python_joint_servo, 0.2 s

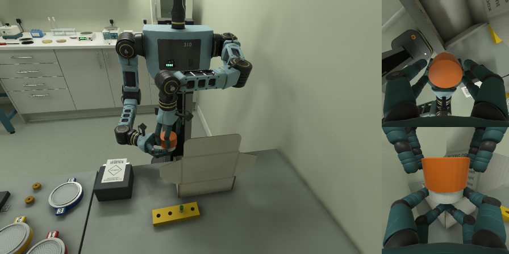R joints -11 4 3 101 93 -62 1, 465 -79 920, 50 87 0, 87 -50 0, 49, tips 19 -31 130, 19 34 131, -19 4 130, -19 -5 130. L joints 83 -1 -82 72 81 -94 -137, 467 -77 988, 0 -1 -100, 87 -48 1, 67, tips 19 42 131, 19 -41 131, -19 -42 131, -19 42 131. Torso joints 730. Base. Camera 1041 -94 1469, -78 14 -60, 15 99 4
right.servo_j([-0.184, 0.065, 0.053, 1.771, 1.631, -1.084, 0.019])
right.gripper.move(0.049)
right.move_thumb(0.019, -0.031, 0.130)
right.move_index(0.019, 0.034, 0.131)
right.move_middle(-0.019, 0.004, 0.130)
right.move_ring(-0.019, -0.005, 0.130)
left.servo_j([1.445, -0.012, -1.440, 1.251, 1.410, -1.645, -2.399])
left.gripper.move(0.067)
left.move_thumb(0.019, 0.042, 0.131)
left.move_index(0.019, -0.041, 0.131)
left.move_middle(-0.019, -0.042, 0.131)
left.move_ring(-0.019, 0.042, 0.131)
torso.move(0.730)
base.move(0.000, 0.000, 0.000)

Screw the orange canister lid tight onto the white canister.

right.gripper.move(0.034)
right.move_thumb(0.019, 0.001, 0.118)
right.move_index(0.019, -0.015, 0.107)
right.move_middle(-0.019, -0.035, 0.095)
right.move_ring(-0.019, 0.034, 0.096)
left.servo_j([1.446, -0.013, -1.440, 1.252, 1.411, -1.645, -2.397])
left.gripper.move(0.068)
left.move_thumb(0.019, 0.043, 0.131)
left.move_index(0.019, -0.042, 0.131)
